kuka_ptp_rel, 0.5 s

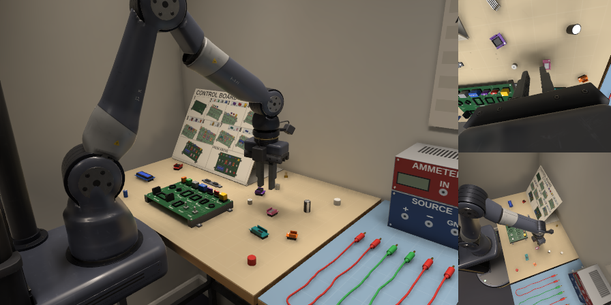R joints 17 33 93 1 54 -27, 471 -120 930, 0 1 -100, 17 -99 -1, 24. Torso joints 501. Base. Camera -193 -690 1315, 65 69 -32, 72 -69 -4

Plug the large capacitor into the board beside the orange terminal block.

PTP_REL {A1 6.31, A2 11.61, A3 -17.70, A4 -0.32, A5 6.03, A6 -14.70}
